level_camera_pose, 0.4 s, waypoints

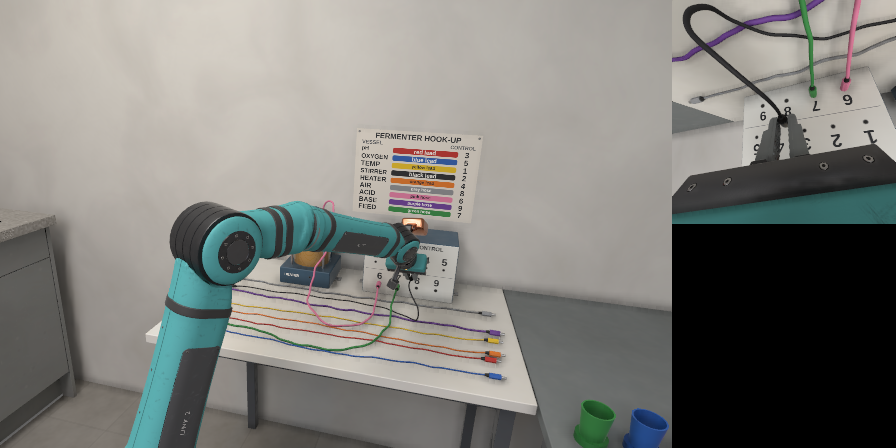R 251 528 1196, 32 70 64, -92 8 37, 12. Camera 652, 1 30 95, 100 -4 0
R563632549532570564408508537012

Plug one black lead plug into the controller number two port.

R548632563522567571403507523000
